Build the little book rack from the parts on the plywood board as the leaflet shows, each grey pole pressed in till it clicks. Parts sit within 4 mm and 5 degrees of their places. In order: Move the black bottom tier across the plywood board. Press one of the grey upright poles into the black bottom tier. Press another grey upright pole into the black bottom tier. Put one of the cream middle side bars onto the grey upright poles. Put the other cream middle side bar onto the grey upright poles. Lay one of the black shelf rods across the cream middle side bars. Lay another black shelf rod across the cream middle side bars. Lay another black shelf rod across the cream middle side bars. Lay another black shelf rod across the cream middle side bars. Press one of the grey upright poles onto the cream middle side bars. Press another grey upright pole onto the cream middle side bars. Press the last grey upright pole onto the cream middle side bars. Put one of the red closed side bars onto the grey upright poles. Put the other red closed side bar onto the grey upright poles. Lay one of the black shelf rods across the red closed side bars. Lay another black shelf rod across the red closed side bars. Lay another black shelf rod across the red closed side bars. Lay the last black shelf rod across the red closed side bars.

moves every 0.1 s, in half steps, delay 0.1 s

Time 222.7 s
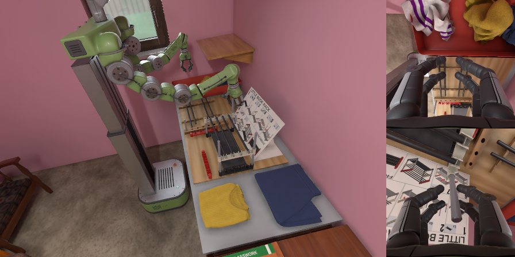C541 R545672504513598512446497584023t518481646i518519647m482519646r482481646e463629475 L462663636500600500598500518018t518517647i518483646m482483646r482517646e410620582

R492394498
R488412499
R478434498
R451470498
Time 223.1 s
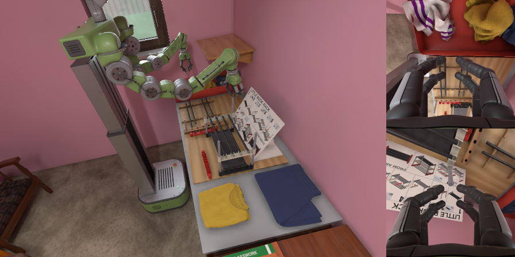C541 R543653504514598512446497584023t518481646i518519647m482519646r482481646e466622476 L461662636500600500598500518018t518517647i518483646m482483646r482517646e410620582

R423500499498500499500
R404526500
R394540501
R392550500
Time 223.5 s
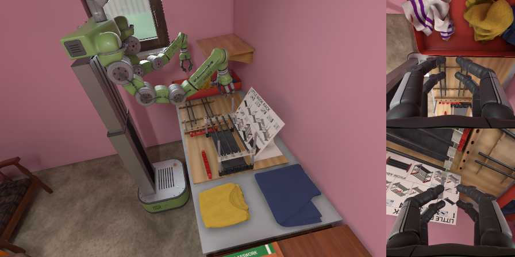C541 R528654504515598511447499584023t518481646i518519647m482519646r482481646e457628476 L462663636500600500598500518018t518517647i518483646m482483646r482517646e410620582

R394554501498498501500
R398556502
R398558506
R398560508
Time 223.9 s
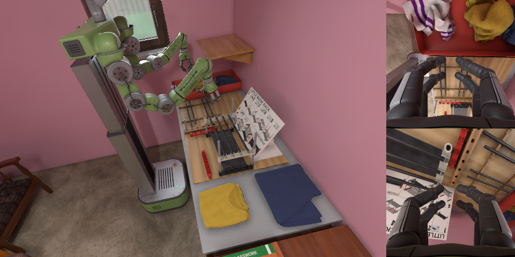C541 R506664505515598510446500584023t518481646i518519647m482519646r482481646e438640473 L461663636500600500598500518018t518517647i518483646m482483646r482517646e410620582

R396560508
R398558508
R399560513
R402560514
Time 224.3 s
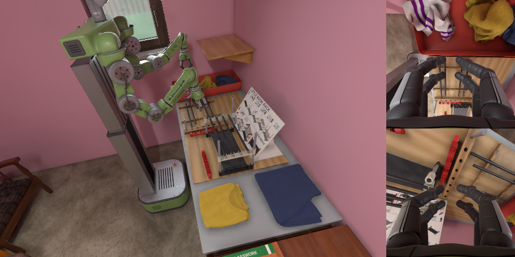C541 R485676507515598510446500584023t518481646i518519647m482519646r482481646e420651468 L461663636500600500598500518018t518517647i518483646m482483646r482517646e410620582

R404560514
R413554513500500500500
R424548511
R441538508
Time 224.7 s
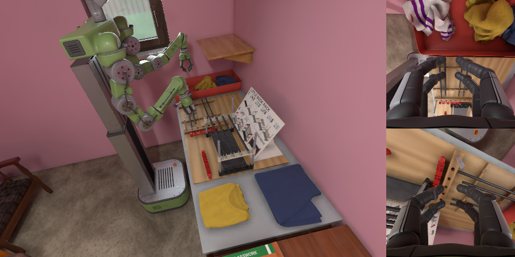C541 R469687510515598510446500584023t518481646i518519647m482519646r482481646e404657460 L461663636500600500598500518018t518517647i518483646m482483646r482517646e410620582

R457526504
R477512502
R492504500
hold
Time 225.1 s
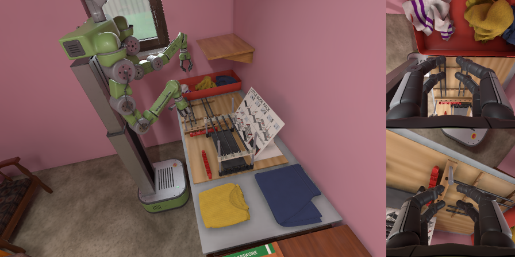C541 R459693512515598510446500584023t518481646i518519647m482519646r482481646e398658455 L461663636500600500598500518018t518517647i518483646m482483646r482517646e410620582

hold
R496520499
R494544498
R495566496500498500500
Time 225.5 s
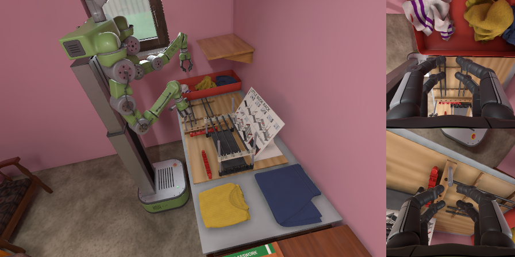C541 R459696512515598510446500584023t518481646i518519647m482519646r482481646e398658454 L461663636500600500598500518018t518517647i518483646m482483646r482517646e410620582

R499578498
R499580498
R499574498
R499556498
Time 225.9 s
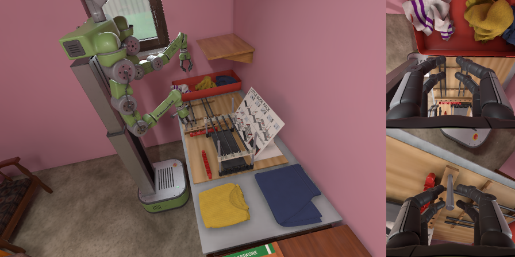C541 R459712512514599509445500584023t518481646i518519647m482519646r482481646e396660452 L461663636500600500598500518018t518517647i518483646m482483646r482517646e410620582

R498538499
R498520499
R499506498500500500500
hold
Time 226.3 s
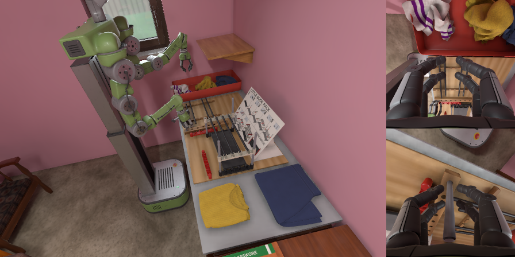C541 R459719512515598510445500584023t518481646i518519647m482519646r482481646e395660451 L461663636500600500598500518018t518517647i518483646m482483646r482517646e410620582

hold
R499500498t500502500i500497500m500498500r500502500
Rt500504500i500495500m500496500r500504500
Rm500496500r500504500
Rt500504500i500495500m500495500r500505500
Rt500504500i500495500m500495500r500505500
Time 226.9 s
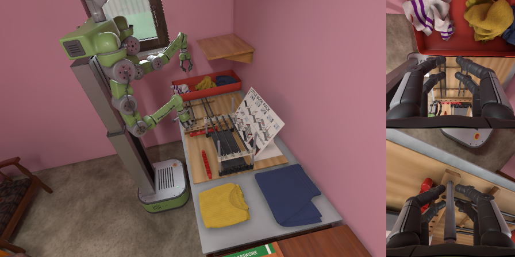C541 R459719512514599509445500584016t518484646i518516647m482516646r482483646e395660451 L461663636500600500598500518018t518517647i518483646m482483646r482517646e410620582

Rt500504500i500495500m500495500r500505500
Rt500504500i500495500m500495500r500505500
Rt500499500i500500499m500495500r500505500
Ri500500499m500495500r500505500
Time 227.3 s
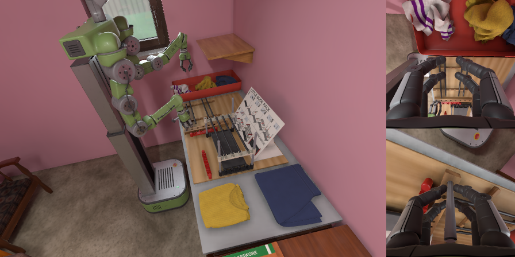C541 R459719512514599509445500584010t518487647i518512647m482512646r482488646e395660451 L461663636500600500598500518018t518517647i518483646m482483646r482517646e410620582

Rm500495500r500505500
Rt500503499i500495499m500497499r500503499
Rt500509497i500488495m500491495r500509495
Rt500513495i500481492m500484491r500516491
Rt500514494i500480490m500482490r500518490
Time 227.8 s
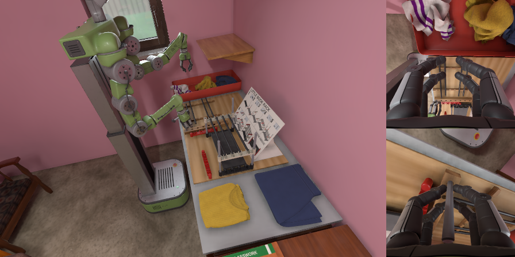C541 R459719512514599509445500584008t518487646i518511646m482506646r482494646e395660451 L461663636500600500598500518018t518517647i518483646m482483646r482517646e410620582

R499494498
R499476498i500481491
R501452498
R505424497
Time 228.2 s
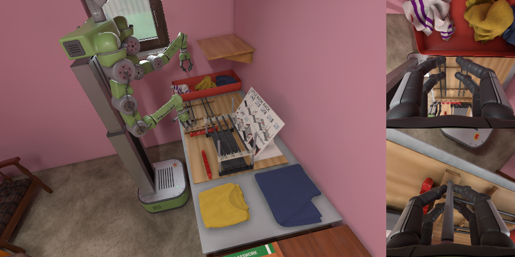C541 R459717512514599509445500584006t518488646i518510646m482505645r482495645e395660451 L461663636500600500598500518018t518517647i518483646m482483646r482517646e410620582

R512406495
R529400487
R545404480
R562412474
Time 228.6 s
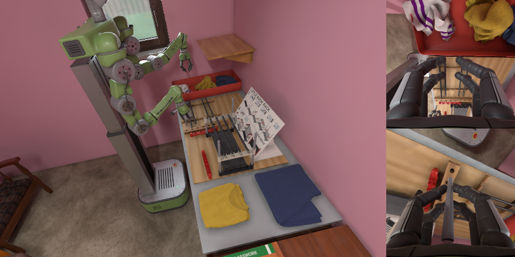C541 R462700511515598510445500584006t518488646i518510646m482505645r482495645e398659454 L461663636500600500598500518018t518517647i518483646m482483646r482517646e410620582

R571420470
R578428466
R583434464498502499500
R581442463
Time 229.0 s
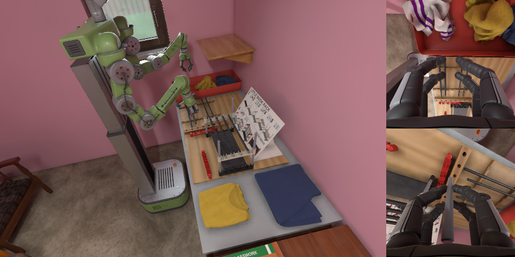C541 R476683505514598510445499584006t518488646i518510646m482505645r482495645e409656462 L461663636500600500598500518018t518517647i518483646m482483646r482517646e410620582

R576448466
R565460469
R551476473
R532496482
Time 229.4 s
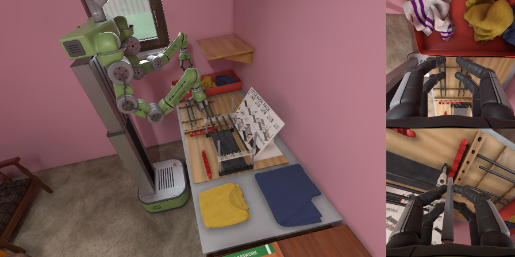C541 R492673498514599509446500584006t518488646i518510646m482505645r482495645e422649466 L462663636500600500598500518018t518517647i518483646m482483646r482517646e410620582

R515512490
R505514497
R501504498
hold
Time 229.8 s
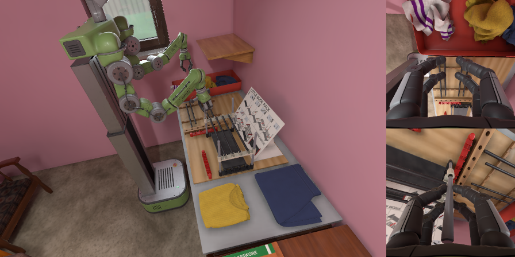C541 R497674496514599509446500584006t518488646i518510646m482505645r482495645e425649466 L461663636500600500598500518018t518517647i518483646m482483646r482517646e410620582

hold
hold
hold
R494508498498500499500
R490516497496500499500
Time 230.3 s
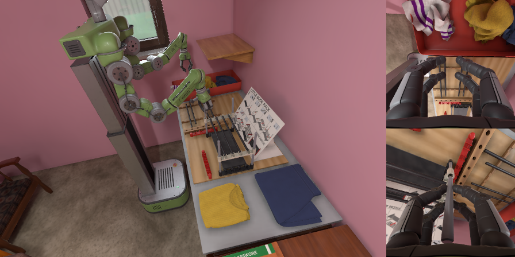C541 R497674496515599509446500584006t518488646i518510646m482505645r482495645e425649466 L461663636500600500598500518018t518517647i518483646m482483646r482517646e410620582

R492520498
R496518499e494504498
R499516498e496502499
R497516497e496504499
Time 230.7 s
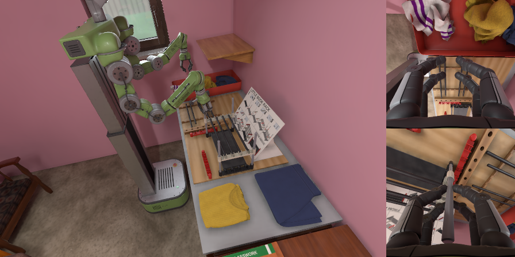C541 R496677496515599507446502584006t518488646i518510646m482505645r482495645e423651466 L461663636500600500598500518018t518517647i518483646m482483646r482517646e410620582

R497510497e498504499
Re502500501
hold
hold
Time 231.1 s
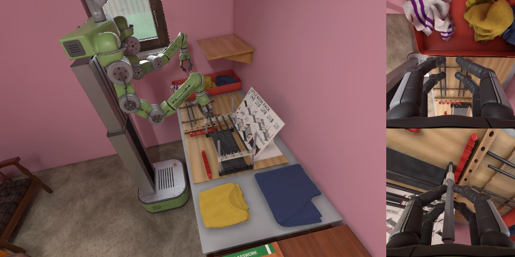C541 R496680496515599507446502584006t518488646i518510646m482505645r482495645e422651466 L461663636500600500598500518018t518517647i518483646m482483646r482517646e410620582

R499500498t500507497i500490496m500491496r500509496
R499502498t501500500i500499500m500499500r500501500
R499504498t500499500i500501500m500501500r500499500
R499506498t500498500i500502500m500501500r500499500
R499510498t500498500i500502500m500502500r500498500
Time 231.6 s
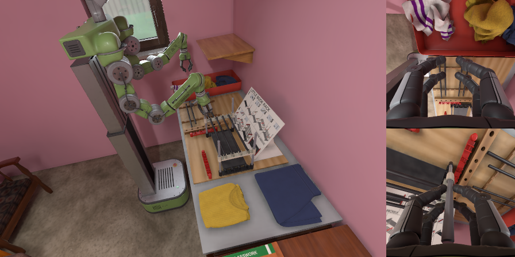C541 R496680496515599507446502584008t519487646i518511646m482506646r482494646e422652466 L461663636500600500598500518018t518517647i518483646m482483646r482517646e410620582

R499512498t500497500i500503500m500502500r500498500
R499514498t500494500i500506500m500510500r500490500
R499514498t500496500m500510500r500490500
R497516497i500504500m500509500r500491500
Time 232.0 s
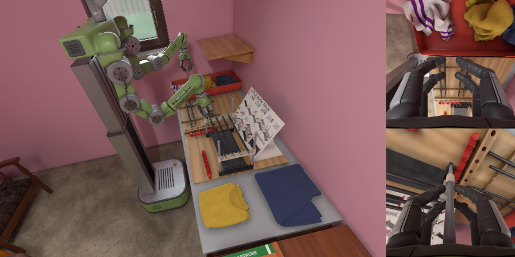C541 R496682496515599507446502584016t519483646i518515646m482510646r482490646e422652466 L461663636500600500598500518018t518517647i518483646m482483646r482517646e410620582

R496520499
R499526498
R499530496i500501500
R497536495
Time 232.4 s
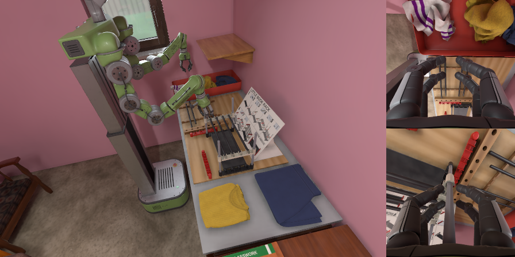C541 R497683497516598507446502584022t519481646i518519646m482519646r482481646e422653466 L461662636500600500598500518018t518517647i518483646m482483646r482517646e410620582

R497542495
R497542495
hold
hold
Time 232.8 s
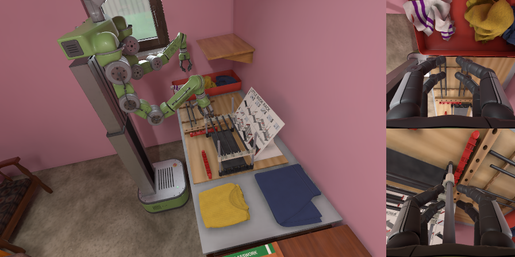C541 R497683497516598507446502584023t519481646i518519646m482519646r482481646e422653466 L460662636501600500598499518018t518517647i518483646m482483646r482517646e410620582

R497518495t500497500i500503500m500504500r500496500
R497494495t500495500i500505500m500505500r500495500
R501470498501500498500
R502444501
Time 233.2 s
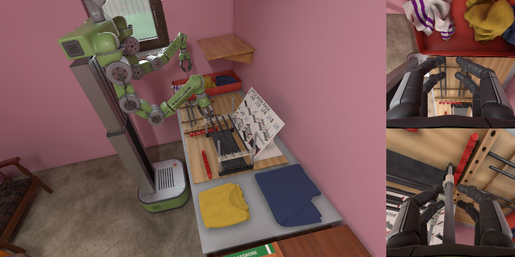C541 R496683496514599507446502584028t519478646i518522646m482522646r482478646e422653466 L461663636500600500598500518018t518517647i518483646m482483646r482517646e410620582

R498416501
R494398498
R495392496
R498398491500498500500
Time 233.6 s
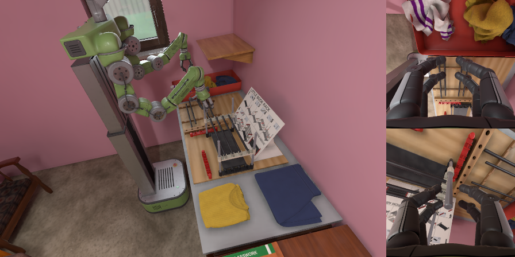C541 R497671497516598507446503584033t519476646i518524646m482524646r482476646e425645467 L462663636500600500598500518018t518517647i518483646m482483646r482517646e410620582

R505418476499490502500
R510442457499482502500
R515478434499474504500
R518508416497468503500
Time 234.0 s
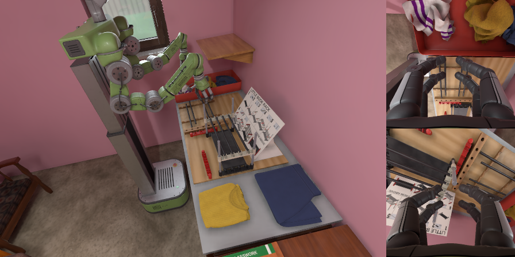C541 R498651492514599508441502580033t519476646i518524646m482524646r482476646e426628466 L461663636500600500598500518018t518517647i518483646m482483646r482517646e410620582

R518530407497464503500
R516542407497462503500
R514552408495462503500
R511558412495462503500
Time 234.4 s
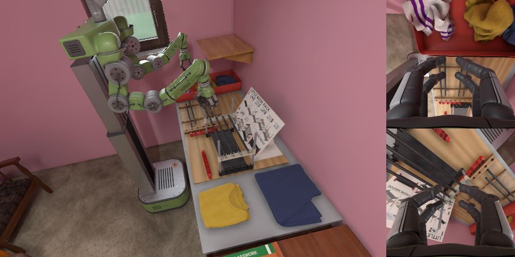C541 R501654477510599509425501566033t519476646i518524646m482524646r482476646e427627460 L461662636500600500598500518018t518517647i518483646m482483646r482517646e410620582

R501562417495462503500
R490562424493462502500
R481564430493462502500
R473564434494462500500
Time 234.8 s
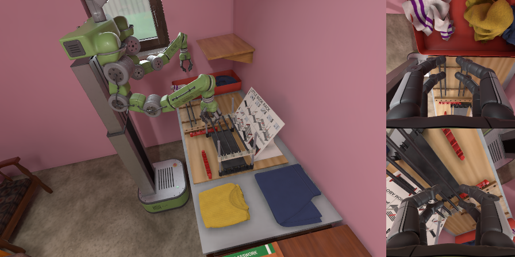C541 R503667459505600508409500542033t519476646i518524646m482524646r482476646e427631456 L462662636500600500598500518018t518517647i518483646m482483646r482517646e410620582

R468568437494462500500
R467570441494462500500
R467576441494464500500
R468582443494464500500
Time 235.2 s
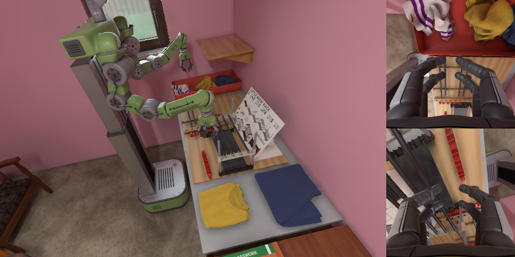C541 R497683444501600505401501512033t519476646i518524646m482524646r482476646e421636454 L461662636500600500598500518018t518517647i518483646m482483646r482517646e410620582

R471590450494468500500
R473596457494472500500
R480590467496480499500
R488580478498488499500
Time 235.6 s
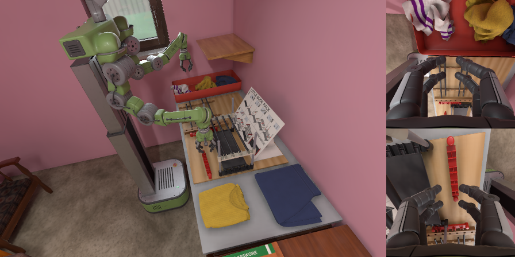C541 R491701433500600501401500489033t519476646i518524646m482524646r482476646e417642453 L461662636500600500598500518018t518517647i518483646m482483646r482517646e410620582

R493564488498494499500
R495548495
R498526499
hold
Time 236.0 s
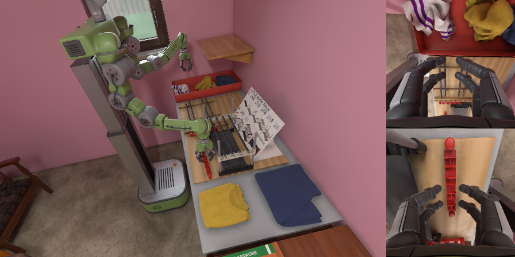C541 R489716430499600501402499482033t519476646i518524646m482524646r482476646e416646453 L462662636500600500598500518018t518517647i518483646m482483646r482517646e410620582

hold
Re499480502
Re500480500
hold
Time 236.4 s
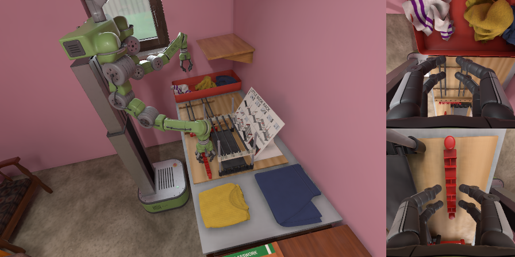C541 R489717430500600500402500482033t519476646i518524646m482524646r482476646e416645453 L461662636500600500598500518018t518517647i518483646m482483646r482517646e410620582

hold
R498514499501498498500
R496530499
R496540499
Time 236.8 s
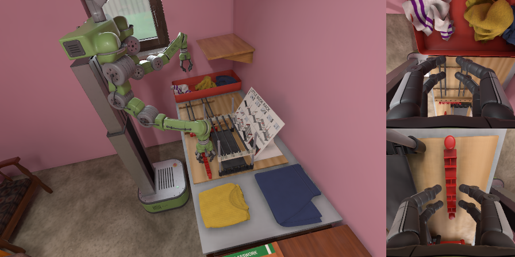C541 R489718431500600500402500482033t519476646i518524646m482524646r482476646e416644453 L461662636500600500598500518018t518517647i518483646m482483646r482517646e410620582

R499542498
R498536499
R498526499
R498514499
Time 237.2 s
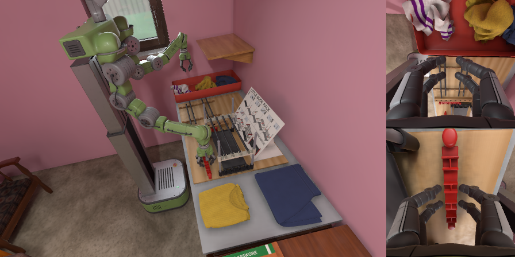C541 R489726430500600501402500482033t519476646i518524646m482524646r482476646e417647452 L461662636500600500598500518018t518517647i518483646m482483646r482517646e410620582

hold
hold
hold
hold
R499500498t500502500i500498500m500498500r500502500
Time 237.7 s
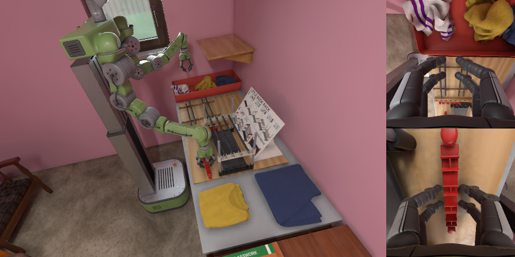C541 R489728430500600500402500482033t519476646i518524646m482524646r482476646e417647452 L461662636500600500598500518018t518517647i518483646m482483646r482517646e410620582

Rt500505500i500495500m500496500r500504500
R499498496
Rt500505500i500495500m500496500r500504500
R499498496t500505500i500495500m500496500r500504500
R499496498t500499500i500500499
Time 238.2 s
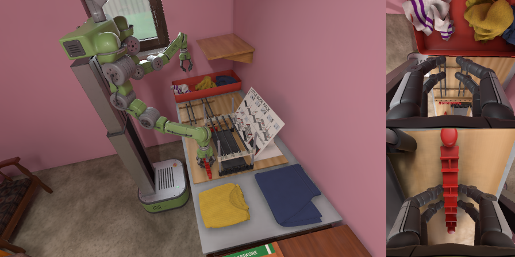C541 R489728430500600500402500482025t519480647i518521647m482521646r482479646e417647452 L461662636500600500598500518018t518517647i518483646m482483646r482517646e410620582

R499474498t500504498i500493497m500494498r500506498
R501446498500502500500t500513494i500480492m500482493r500518493
R503418497500506500500t500522490i500470486m500472486r500528486
R507400498500510500500t500523490i500469485m500470485r500530485
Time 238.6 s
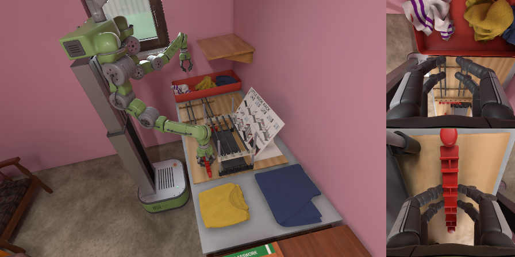C541 R489725430501600500402501482023t519481646i518519646m482519646r482481646e417646452 L462662636500600500598500518018t518517647i518483646m482483646r482517646e410620582

R513388499500518500500
R519388499499528502500
R523394498501534502500
R525404499501538502500
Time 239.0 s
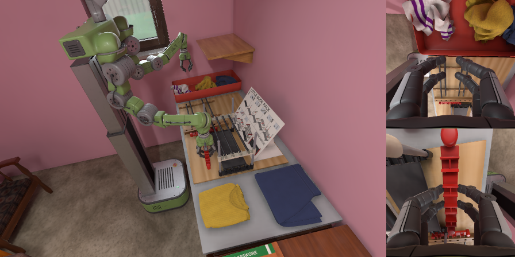C541 R492701429501600500400501495020t519483646i518518646m482518645r482482645e418640452 L461662636500600500598500518018t518517647i518483646m482483646r482517646e410620582

R527416499502540501500
R528426498500542500500
R528434498500540500500e536464492 Le500502500
R525440499500540500500
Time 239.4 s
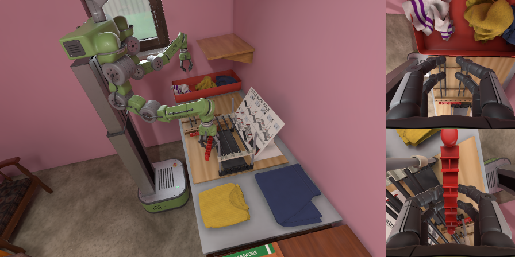C541 R498683429501600500403501523020t519483646i518518646m482518645r482482645e424634451 L462662636500600500598500518018t518517647i518483646m482483646r482517646e410620582

R525446499500540500500
R525450499501540502500
R526452497502540501500
R526454497500540500500
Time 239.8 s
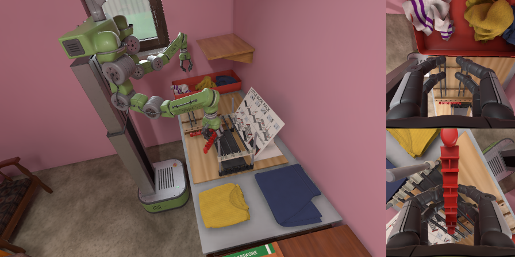C541 R503673429501600500412501547020t519483646i518518646m482518645r482482645e431628449 L461663636500600500598500518018t518517647i518483646m482483646r482517646e410620582

R526458497500540500500
R528458498500538500500
R529460492500538500500
R535460487500540500500
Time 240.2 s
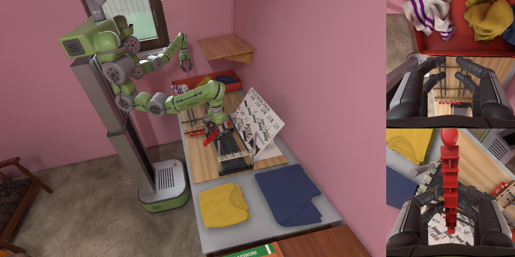C541 R509663429500600500431500573020t519483646i518518646m482518645r482482645e438623447 L462662636500600500598500518018t518517647i518483646m482483646r482517646e410620582

R541462479501540498500
R548464470501540498500
R555464460500538500500
R559468454500538500500
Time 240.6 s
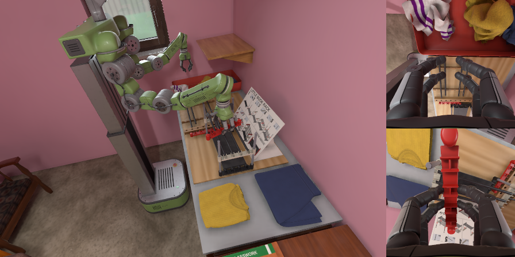C541 R518655425500600500455500589020t519483646i518518646m482518645r482482645e448617444 L461662636500600500598500518018t518517647i518483646m482483646r482517646e410620582

R554476457499532498500
R546488463499526498500
R528508475499518498500
R513520485
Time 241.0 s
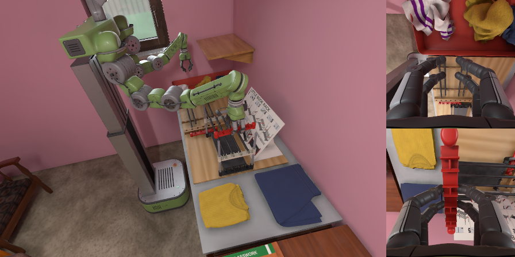C541 R530651416500600500478500597020t519483646i518518646m482518645r482482645e460611438 L462662636500600500598500518018t518517647i518483646m482483646r482517646e410620582

R502518494501502498500
hold
hold
R498500501498500499500
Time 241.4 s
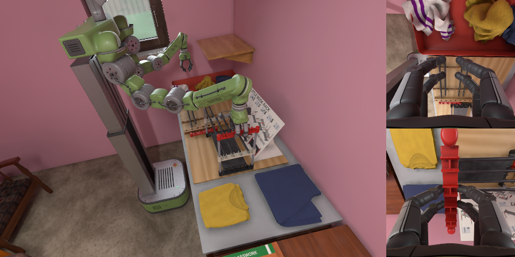C541 R533654414500600500482500598020t519483646i518518646m482518645r482482645e462613437 L461662636500600500598500518018t518517647i518483646m482483646r482517646e410620582

hold
hold
hold
hold
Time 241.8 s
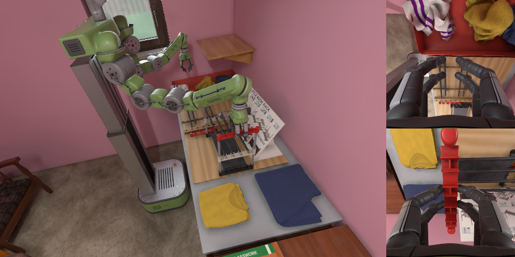C541 R533654414500600500482500598020t519483646i518518646m482518645r482482645e462613437 L462662636500600500598500518018t518517647i518483646m482483646r482517646e410620582

R496496501
hold
hold
R496498501
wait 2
R494508498502500499500
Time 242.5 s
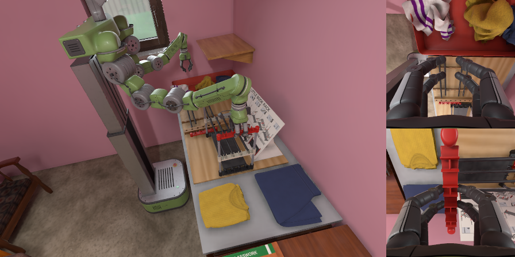C541 R532654415500600500482501598020t519483646i518518646m482518645r482482645e462613438 L462662636500600500598500518018t518517647i518483646m482483646r482517646e410620582

R492518500505500497500
R494522500
R496520501
R498518499
